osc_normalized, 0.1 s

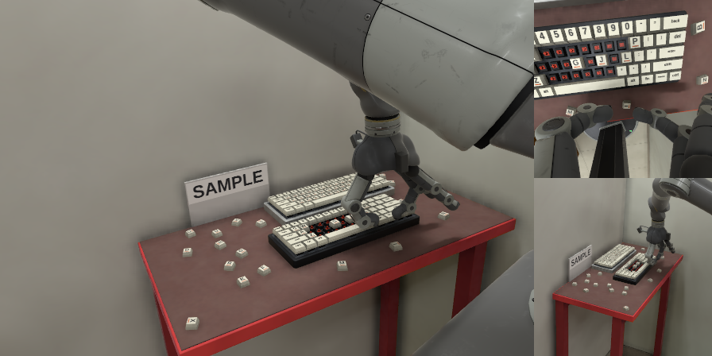R 468 -261 56, -4 -5 -100, -36 -93 6, 30, tips 0 -28 158, 30 125 157, 0 25 160, -30 125 157. Camera 44 319 443, 75 -55 -38, -61 -79 -8

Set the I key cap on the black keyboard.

[-0.027, -0.007, -0.052, 0.011, -0.004, -0.013, 0.61, 0.000, 0.000, 0.000, 0.000, 0.000, 0.000, 0.000, 0.000, 0.000, 0.000, 0.000, 0.000]
